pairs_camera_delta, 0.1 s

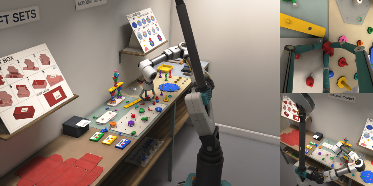R 48 40 2353, -6 59 81, 80 -45 39, 26, tips 0 -19 200, 16 10 200, -18 10 200. Camera 1002, 0 -91 -40

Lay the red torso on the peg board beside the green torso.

position x=+0 y=+1 z=+1 rotation rx=+0.0 ry=+0.1 rz=-0.1 grip=-16 thumb thumb_x=+0 thumb_y=+5 thumb_z=-2 index index_x=-9 index_y=-5 index_z=-4 middle middle_x=+8 middle_y=-4 middle_z=-3
